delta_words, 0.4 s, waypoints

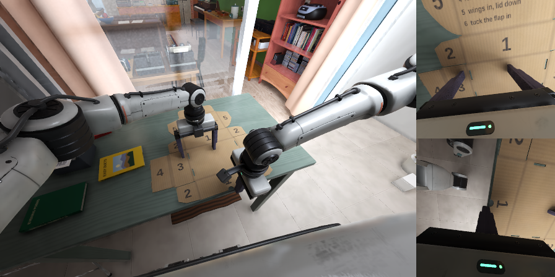R 108 484 191, -1 100 5, -30 -5 95, 0. L -42 482 359, 2 100 -5, 95 0 31, 128. Base. Head -12 49. Camera 1298, 0 75 66, 100 0 0

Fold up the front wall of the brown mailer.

R left 8 up 34 away 22 tipaway 0 L right 1 down 17 near 7 tipnear 2 cw 1 tipright 1 B500500500 E500500
